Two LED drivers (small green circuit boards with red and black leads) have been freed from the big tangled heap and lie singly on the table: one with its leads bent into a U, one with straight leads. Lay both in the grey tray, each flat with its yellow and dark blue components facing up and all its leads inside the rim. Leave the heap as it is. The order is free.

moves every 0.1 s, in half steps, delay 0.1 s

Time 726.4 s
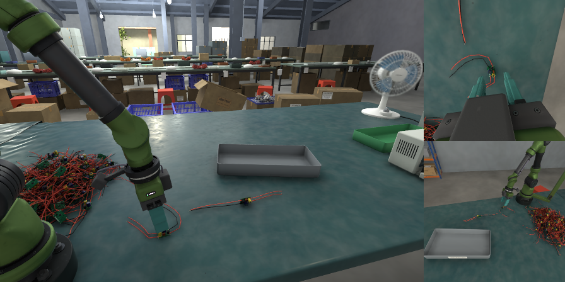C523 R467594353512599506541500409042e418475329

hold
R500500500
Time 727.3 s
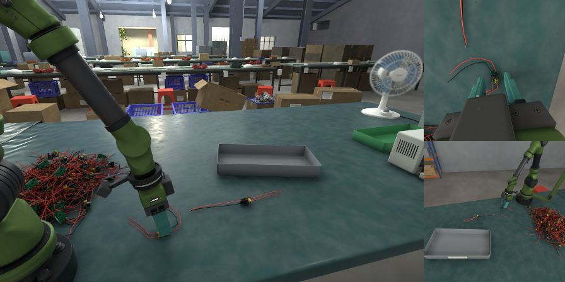C523 R469600356515599506540500408042e425476333

R500522502502502500470
R500514500500500500500
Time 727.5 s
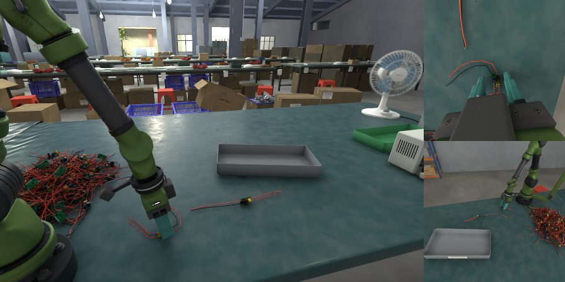C523 R470602356516598507540500408042e429477335

R500506500
hold
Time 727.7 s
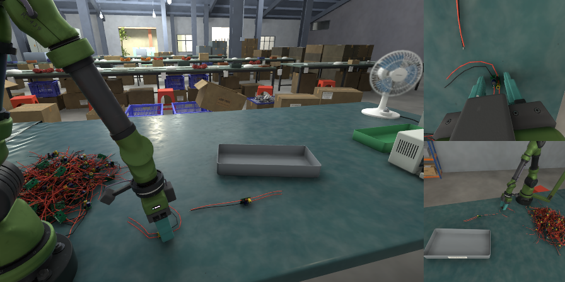C523 R470604356516599507539500408042e430478336

hold
hold
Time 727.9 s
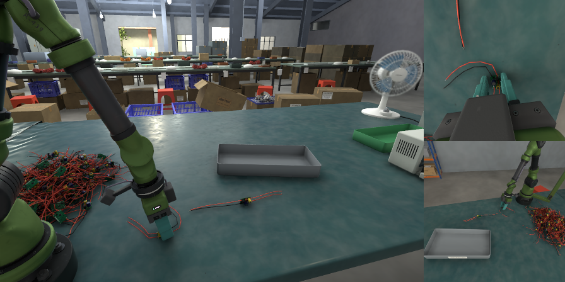C523 R470604356516598507539500408022e431478336

hold
hold
R500478500500500500495
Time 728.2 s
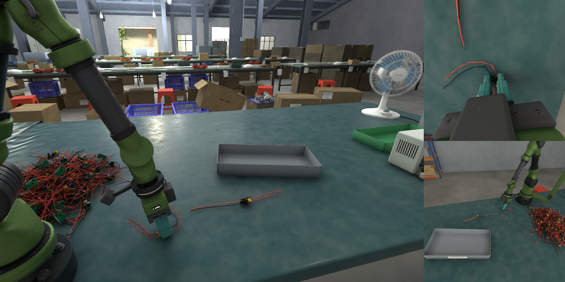C523 R470604356516598507539500408016e431478336

R500452500
R502428500
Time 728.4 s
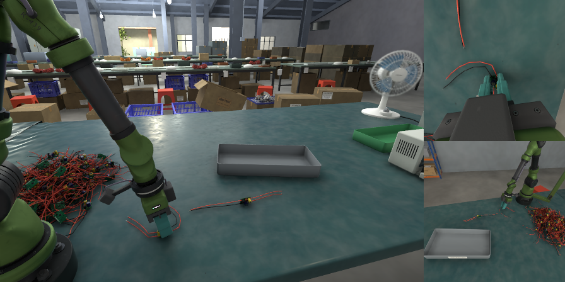C523 R470603356516598507540500408016e429477335

R502412500500498500500
R500400500
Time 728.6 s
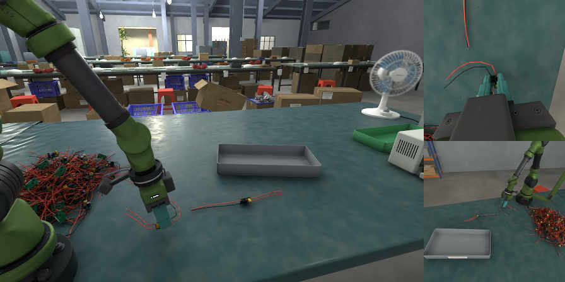C523 R470595356516598507539500408016e421475331

R503398503500498500500
R517410523500494498500
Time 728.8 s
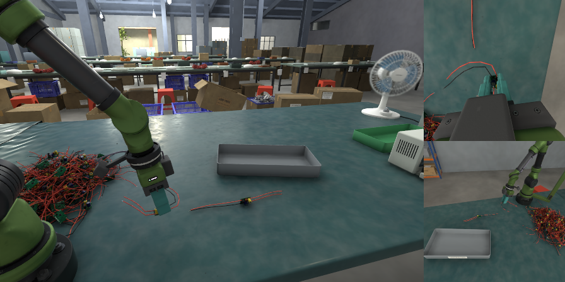C523 R470584356516598507540500408016e410474326

R536428543497488497500
R553460564497484495500
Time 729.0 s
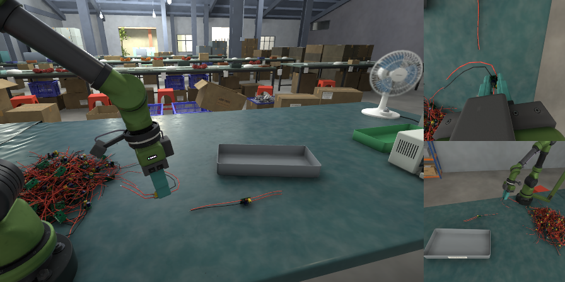C523 R472573358517598508542500409016e404474324

R564490578499482494500
R569504583500480492500
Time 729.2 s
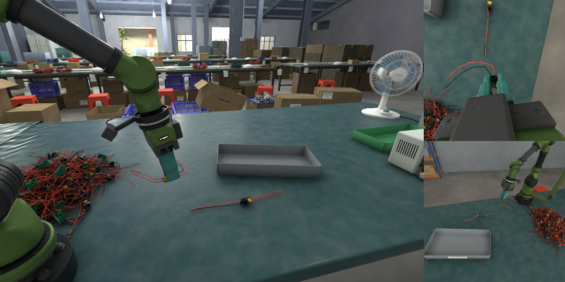C523 R477568365518598507547498412016e408474326

R571506583500480492500
R571506583500480492500
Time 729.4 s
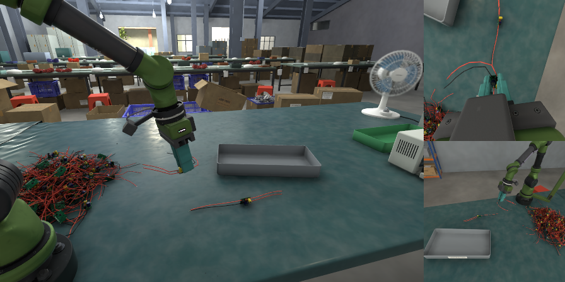C523 R484569374520598508554496416016e417474331

R570506585502480491500e576522537
R570504585502480491500
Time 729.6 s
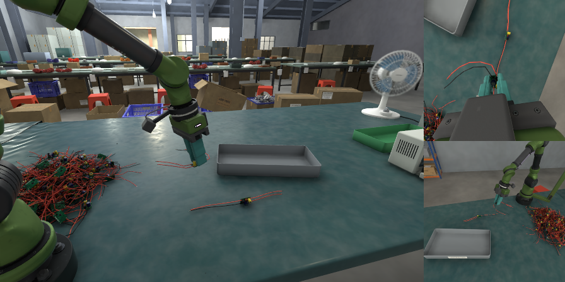C523 R492569383522597509560494420016e425476336

R570504585502482491500
R570506585502480491500
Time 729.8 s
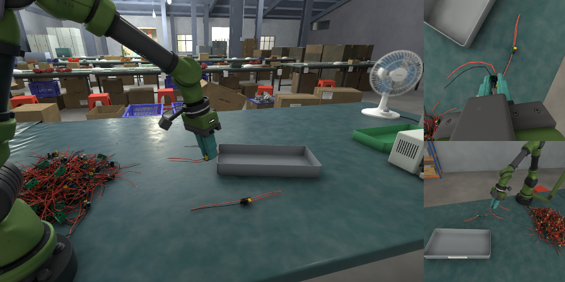C523 R499569392524596512565493424016e434479340

R570506585502480491500
R570506585502480491500
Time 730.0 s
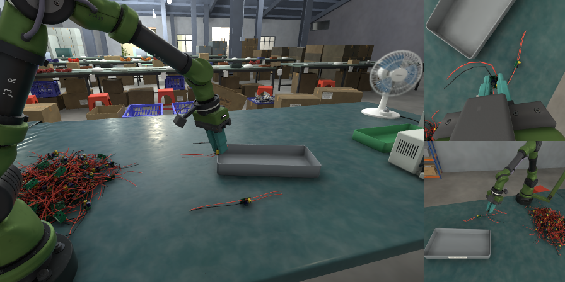C523 R507570402525596514570492429016e441484345

R570506585502480491500
R570506585504480491500
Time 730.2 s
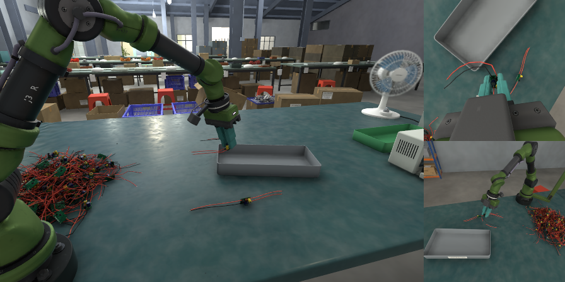C523 R514570411527595516575490435016e447489350

R568506586504482491500
R567506582502482491500
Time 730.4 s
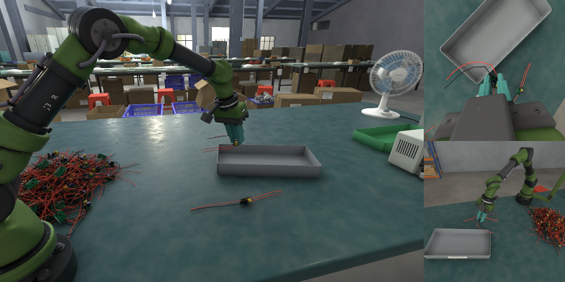C523 R521571420528594519579488440016e453496356

R564508576502482491500
R556528568505484493500
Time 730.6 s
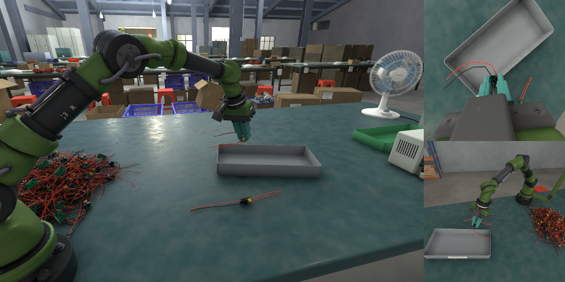C523 R529571429529593521583487446016e458505362

R547552557505484493500
R530558536503488495500
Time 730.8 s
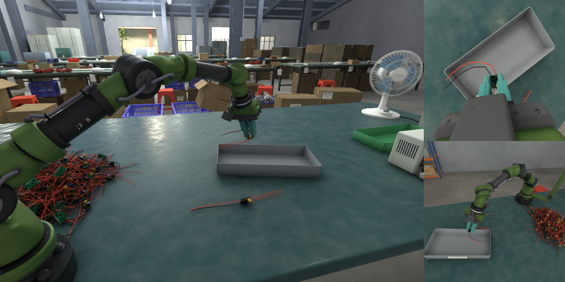C523 R534574437530592524586485450016e462516368

R514552515501494496500
R503534505
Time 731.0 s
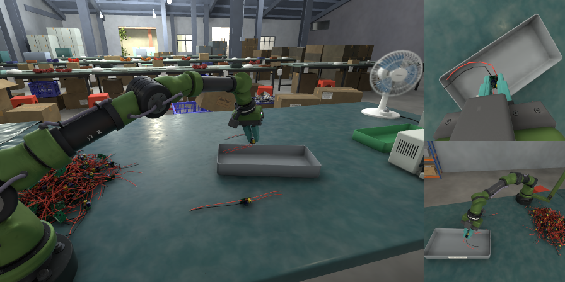C523 R538580441530592527588485455016e465526371

hold
hold
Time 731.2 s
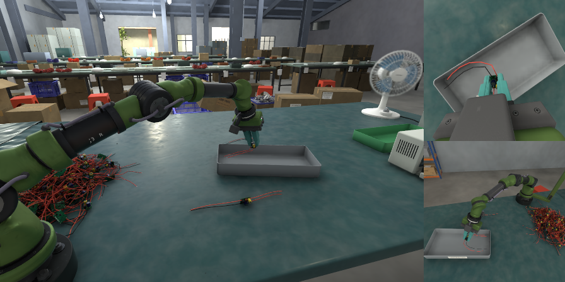C523 R538584442531591527588484455016e465527372

R501522496
R501544494
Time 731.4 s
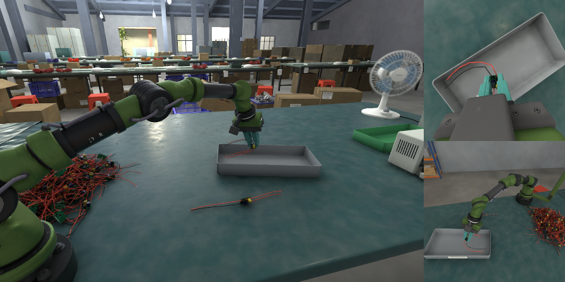C523 R538584442531591527588483455016e465526372

R501556496
R502556500
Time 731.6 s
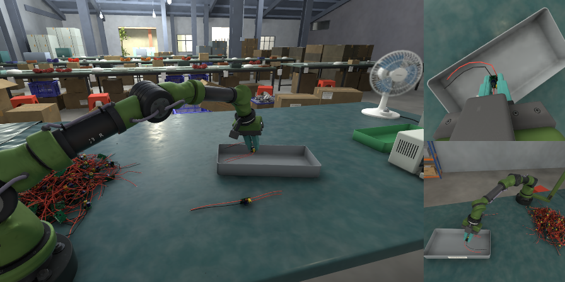C523 R538589441531591527588483455016e466527371

R500548500
R500534500
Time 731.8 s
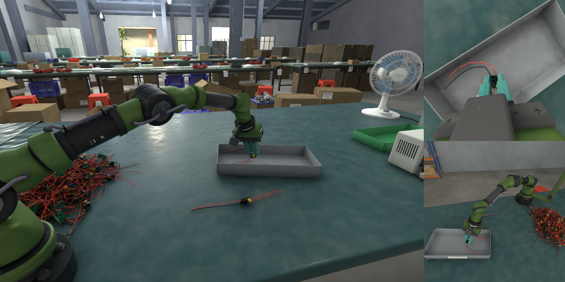C523 R539595441531591527588483455016e467529371

R500524500
R500520500500500500512
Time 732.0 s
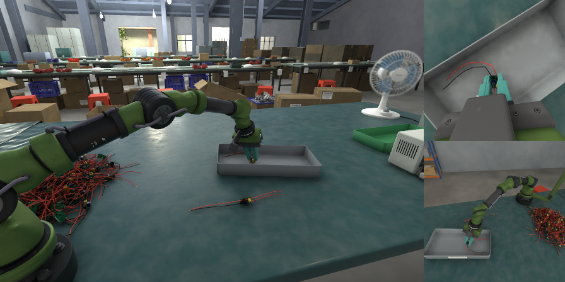C523 R539599441531591527588483455016e467531371

R500512500
hold
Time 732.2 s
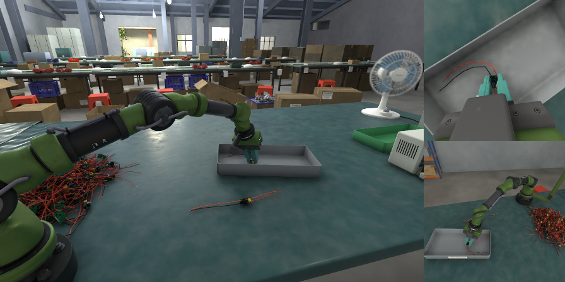C523 R538601441531591527588484455016e467532372

hold
hold
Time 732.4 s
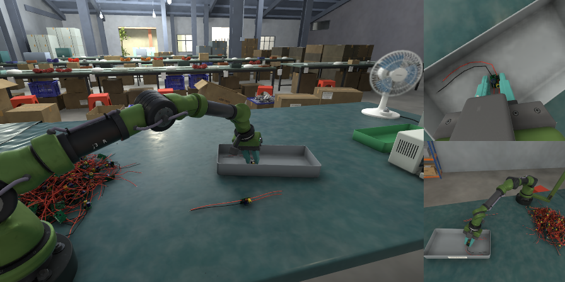C523 R538602441531591527588484455028e467532372

hold
R500476500
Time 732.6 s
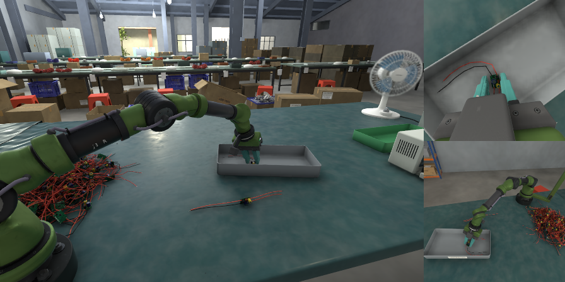C523 R539602441531591527588483455028e467532372

R500452500
R500428500
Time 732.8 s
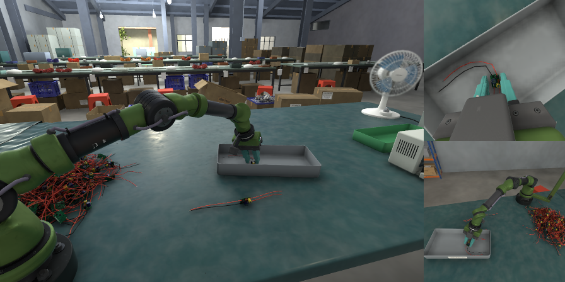C523 R538600441531591527588484455028e467531372

R499416494500502502514
R492416473500510502500
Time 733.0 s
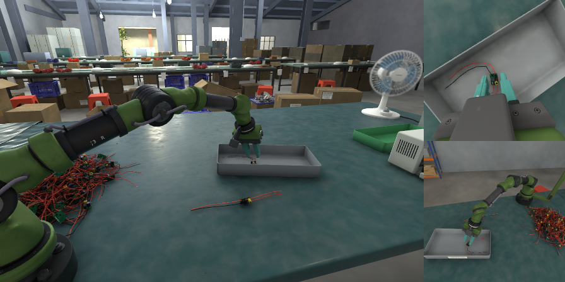C523 R538593441531591527588483455028e466528371

R484432446501518504500
R477462421501526506500e479404441
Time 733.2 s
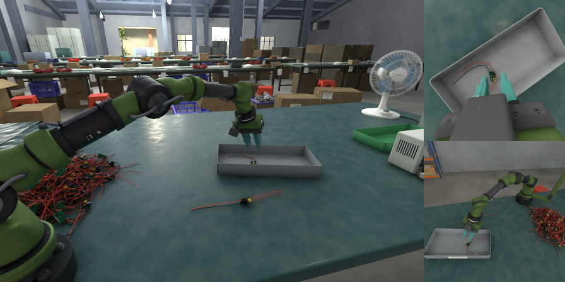C523 R538583439531591527586484452028e465521369

R471492404503532505500
R468506399504534507500
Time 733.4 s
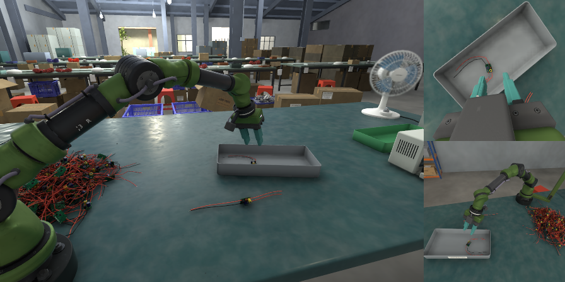C523 R536578430532592524582486444042e462511363

R469508396504536507500
R469510396504536507500
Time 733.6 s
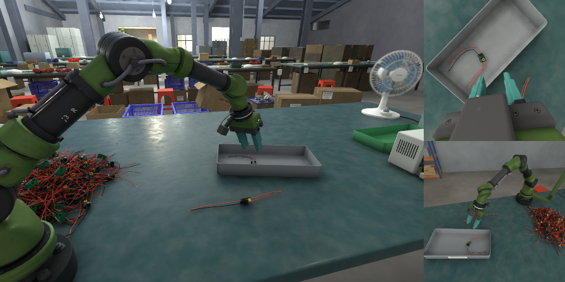C523 R532579419533592522574489434042e459502356

R467510397504534507500
R467512397504536507500
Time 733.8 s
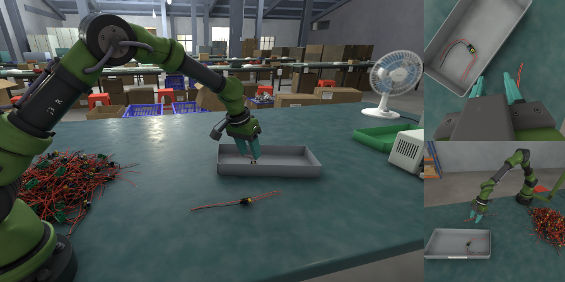C523 R529580408534592519565492424042e455495351

R469518402503536505500
R478540425505536505500
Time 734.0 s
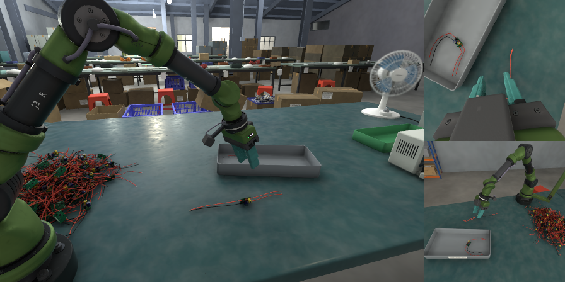C523 R526581396534593516554495416042e451490347

R485558448505536505500
R492558473503528503500
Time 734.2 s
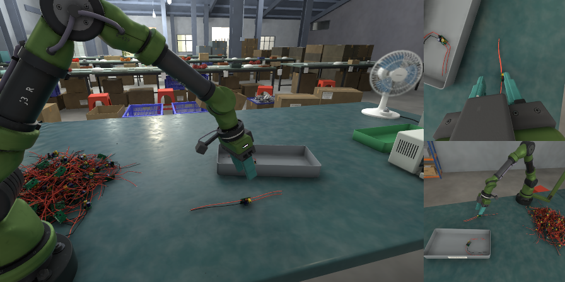C523 R523584387534593513542497409042e449488345

R498546492502518502500
R500526498
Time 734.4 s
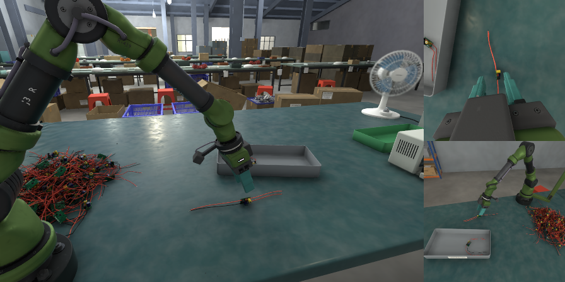C523 R522591384535593511531499405042e450489347

hold
R500500500
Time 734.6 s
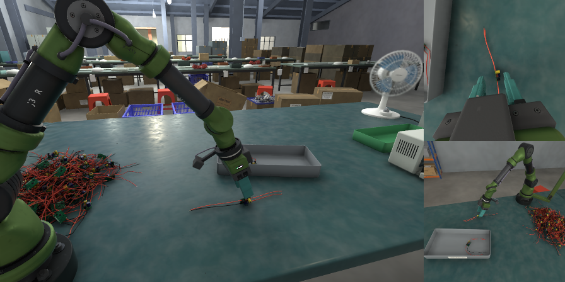C523 R522594384535593510528500404042e451491348

hold
R500502500500500500497
R504514501502500498497
R509526502503498495500
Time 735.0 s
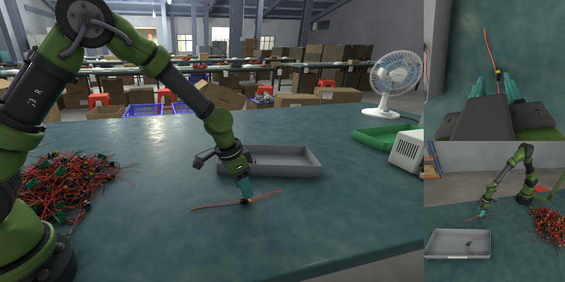C523 R522594384535593510528500404042e451491348

R508528500501498496500
R504526501
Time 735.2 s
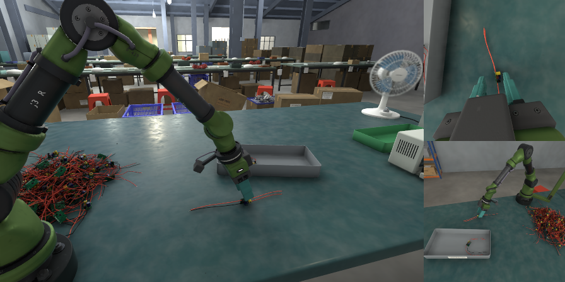C523 R523597384536593511529501404039e452492349

R500518508
R497508515
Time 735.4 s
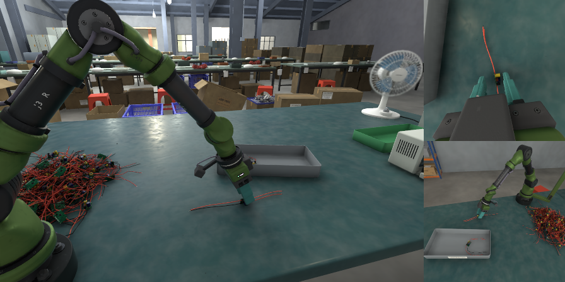C523 R523600384537592511529500404039e453493350

R496500517
R494496518
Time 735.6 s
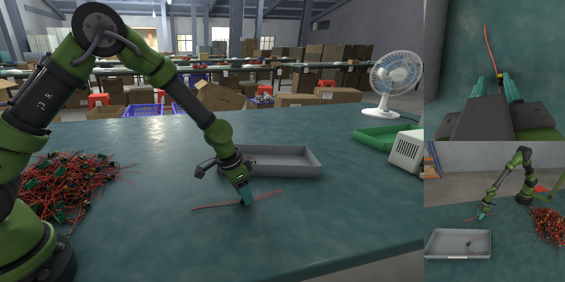C523 R523601386537592511529500404039e453494351

R494494520
R496494517
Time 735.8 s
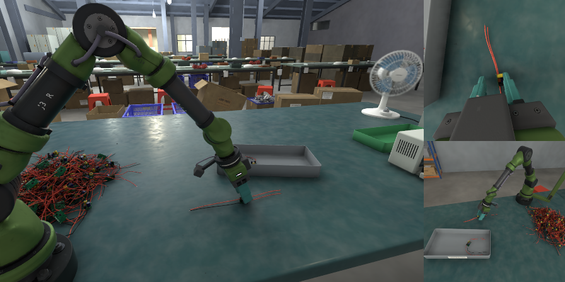C523 R523601387537592511529500404039e453494353

R499494504
R501496496
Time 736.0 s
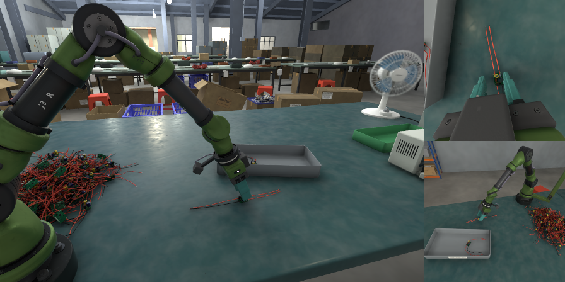C523 R522600389537592511529500404039e452494353

R501500494
hold
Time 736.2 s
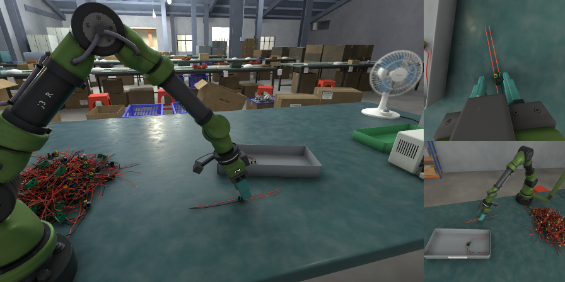C523 R522600389537592511529500404039e452494353

hold
hold
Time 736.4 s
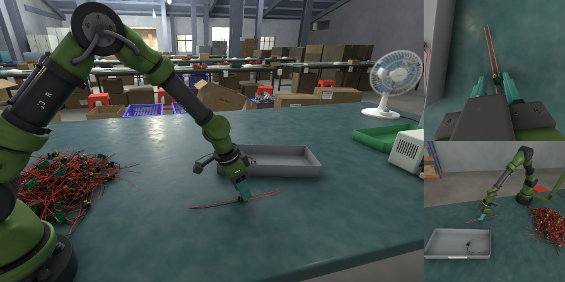C523 R522600389537592511529500404039e452494353

R504500499504498489500
R505502497506498480500
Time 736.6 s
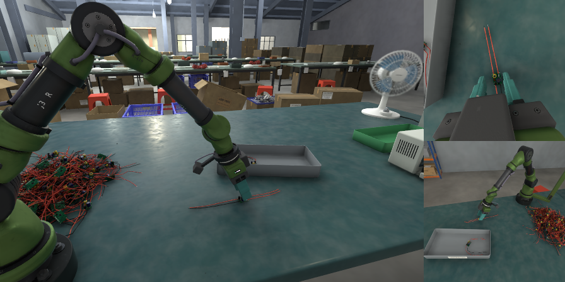C523 R522600389538592512529500404039e452494353

R505502497506500478500
R505502497506500480500
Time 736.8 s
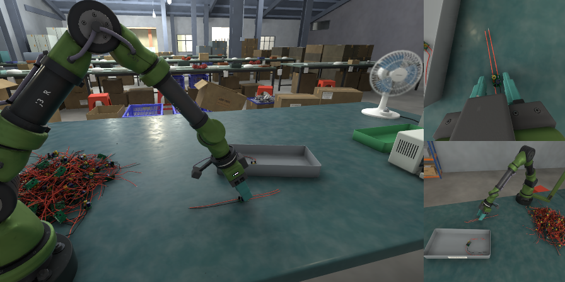C523 R523600388545588514530500404039e450493354

R503510497
R502518498501500496473
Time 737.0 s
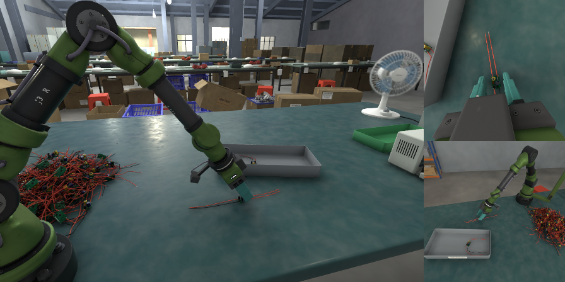C523 R523600388551585516530500405039e448493358

R500516500
hold
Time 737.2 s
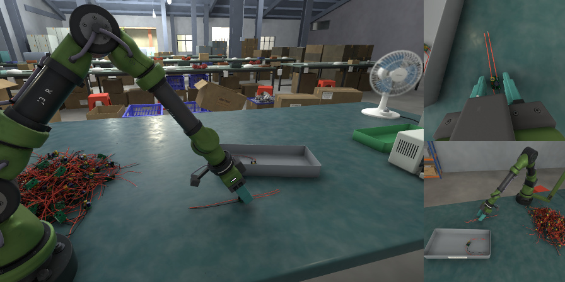C523 R523603388552584516530500405036e448494359

hold
R500500500
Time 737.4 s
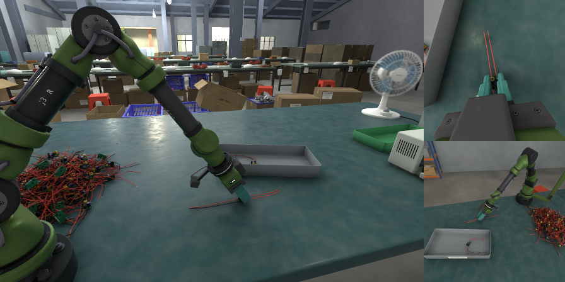C523 R523603388552584516530500405017e448495360

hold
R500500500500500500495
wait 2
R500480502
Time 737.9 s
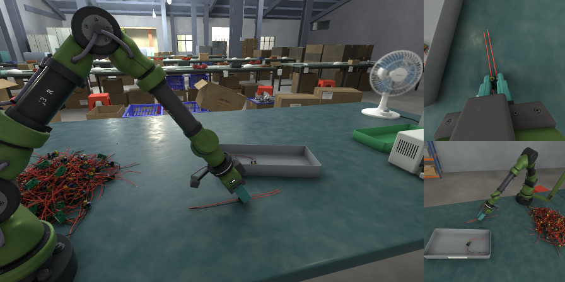C523 R523603388552584516530500405016e448495360

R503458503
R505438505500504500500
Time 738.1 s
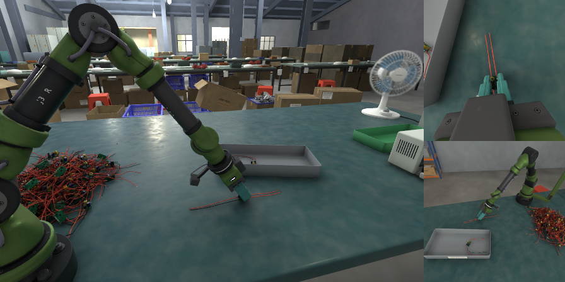C523 R524600388552584516530500405016e447494359

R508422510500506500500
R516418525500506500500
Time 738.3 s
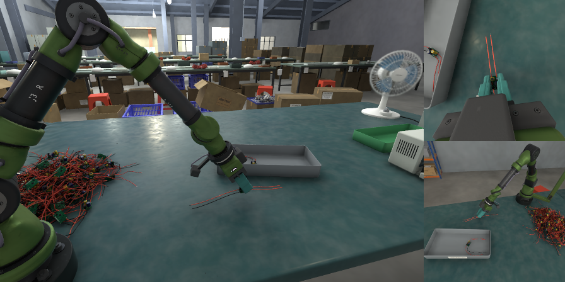C523 R524593389552584515528500404017e445491357

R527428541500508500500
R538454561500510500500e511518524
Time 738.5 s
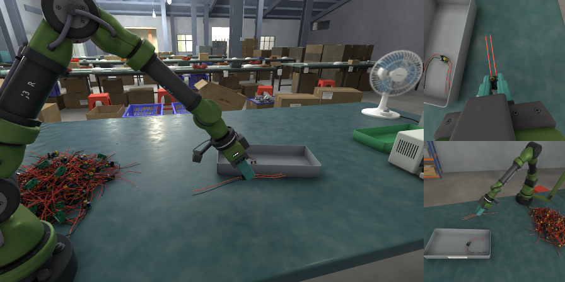C523 R526584392552584514526500403017e442488354

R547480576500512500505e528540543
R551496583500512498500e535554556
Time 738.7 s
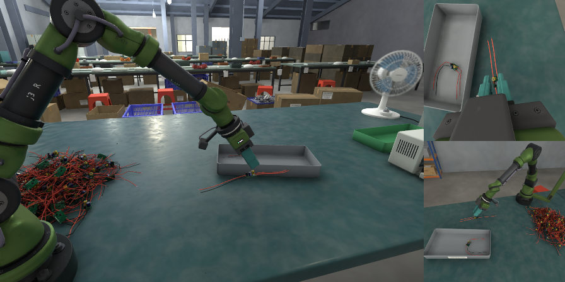C523 R531580399552584512522500402013e443490357

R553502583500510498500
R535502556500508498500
